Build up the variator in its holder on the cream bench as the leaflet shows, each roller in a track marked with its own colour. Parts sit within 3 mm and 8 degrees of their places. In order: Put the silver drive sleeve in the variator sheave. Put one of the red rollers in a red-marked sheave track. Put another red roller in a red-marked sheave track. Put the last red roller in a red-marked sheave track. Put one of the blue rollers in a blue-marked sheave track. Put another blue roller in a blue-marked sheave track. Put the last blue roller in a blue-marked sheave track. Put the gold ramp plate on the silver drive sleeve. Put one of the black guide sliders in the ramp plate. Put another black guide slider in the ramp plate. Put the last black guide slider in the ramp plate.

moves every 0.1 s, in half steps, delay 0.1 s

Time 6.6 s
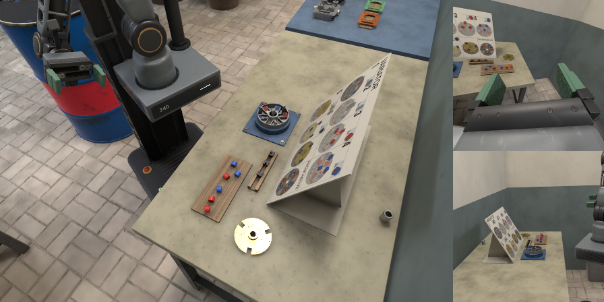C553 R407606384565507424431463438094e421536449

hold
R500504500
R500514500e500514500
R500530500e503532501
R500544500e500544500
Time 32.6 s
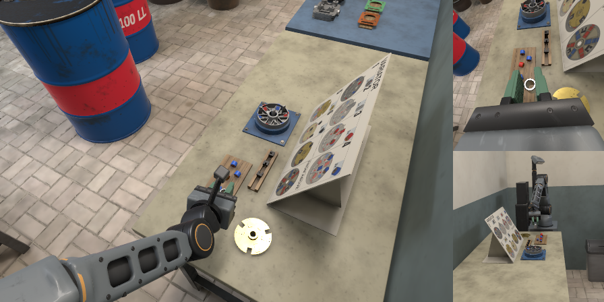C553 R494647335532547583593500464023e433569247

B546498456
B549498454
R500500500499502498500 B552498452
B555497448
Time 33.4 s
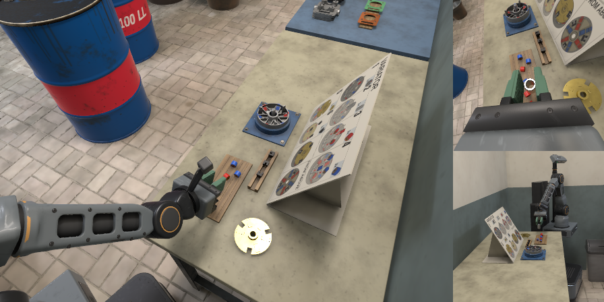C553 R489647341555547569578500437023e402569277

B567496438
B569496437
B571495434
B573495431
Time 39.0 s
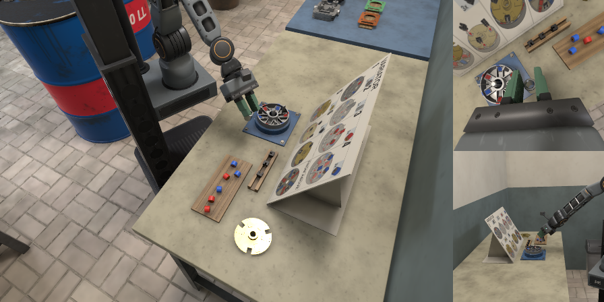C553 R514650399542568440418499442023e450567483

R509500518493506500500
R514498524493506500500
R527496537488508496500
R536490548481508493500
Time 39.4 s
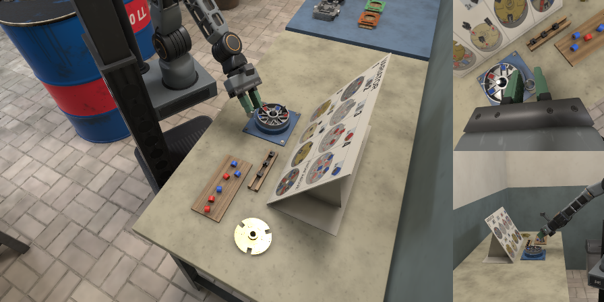C553 R517650402539565435416496446023e449567484

R544484552478504485500
R544480548481500482500
R537482538485498481500
R526486528488496486500
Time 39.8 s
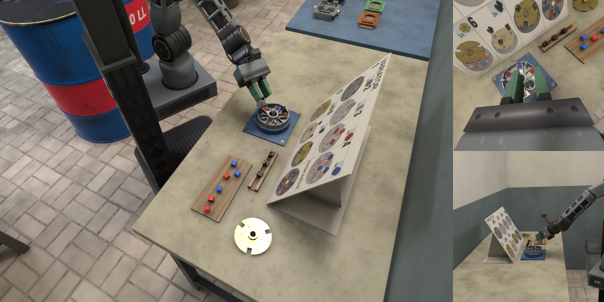C553 R525647413542552425414496449023e450566486

R517490518493496490500
R508494509497498495500
hold
R501500502
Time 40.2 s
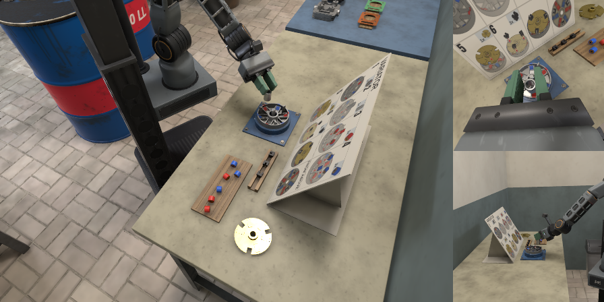C553 R529645417547544424415500448023e450566487

hold
hold
R505504489
R510508479
R520512468
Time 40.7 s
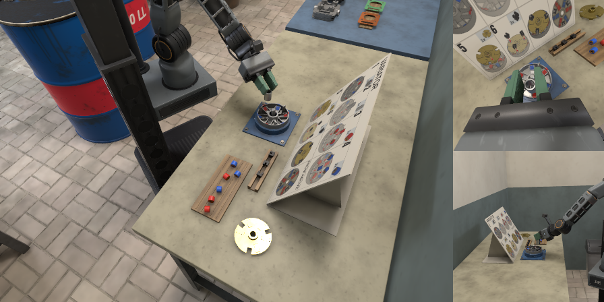C553 R530645417547544423415500448023e451567486

R522516464499502498500
R517520472
R509522485
R504524495
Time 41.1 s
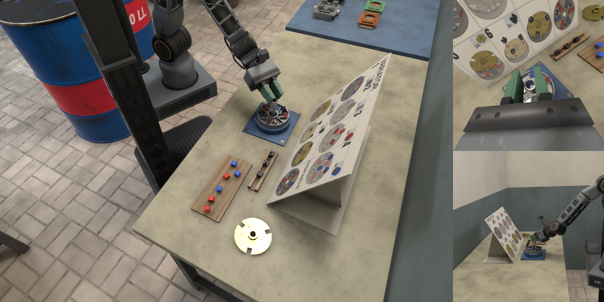C553 R534649410547543423414500448023e458568481

R502526499
R502528499
R502526499
R502528499
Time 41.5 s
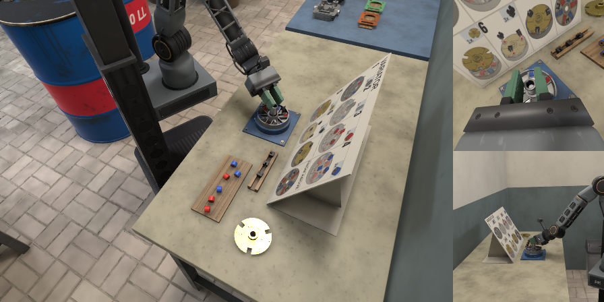C553 R534654410547543423414500448023e462569479

R502530499
R503524498
R503516498
R503508498
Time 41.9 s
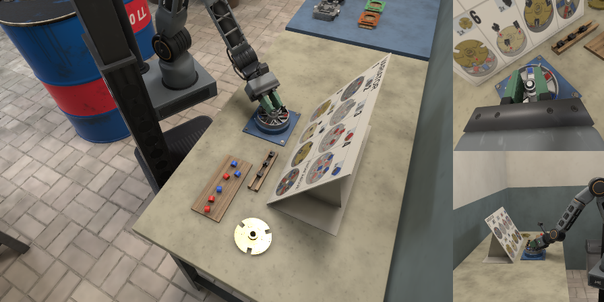C553 R534660410547543423414500448023e466571476

hold
hold
R503500498500500500510
hold
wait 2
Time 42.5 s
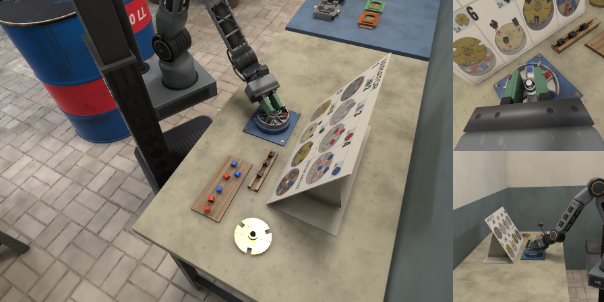C553 R534661410546544423414500448023e467571476

hold
hold
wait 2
R498492501
R500484500
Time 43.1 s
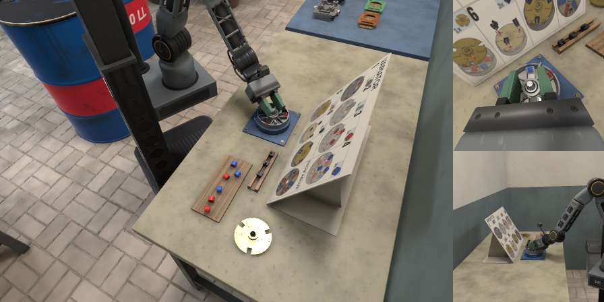C553 R534661409547543423414500448033e467571476

R500474500
R498468497
R484468479503504501500
R467476457503512501488
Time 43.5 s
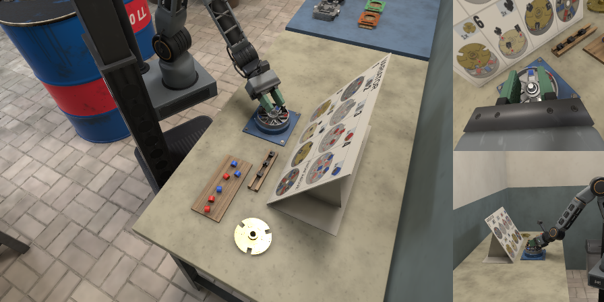C553 R534656409547544423414500448033e463570478

R450490435503518501500
R439502423503520501500
R434508414504522502500
R431512414504524502500
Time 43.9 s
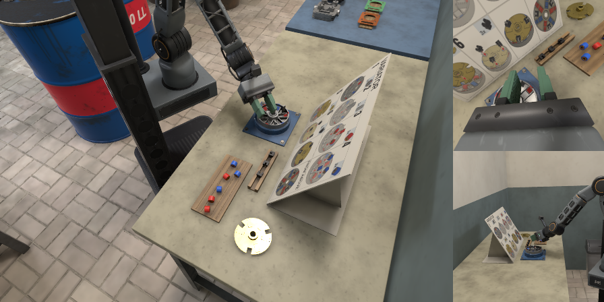C553 R523653394536546419409501460028e460570474

R431514414504524502500
R431516414503524501500
R431514414503524501500
R431514414503524501500
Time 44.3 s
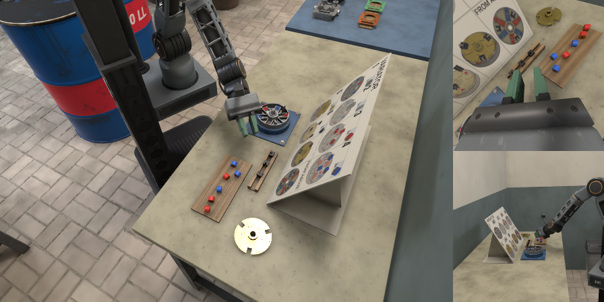C553 R508656376522548415403501476021e461572466

R432514415504524502500
R434514414504524502500
R435514416503522501500
R438514421503522501500
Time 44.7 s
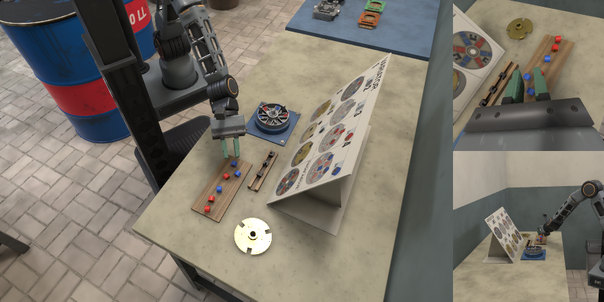C553 R496659360509551414400500490021e461576458

R447510434503518501500
R459508448503514501500
R472506465500510500500
R484504479500506500500
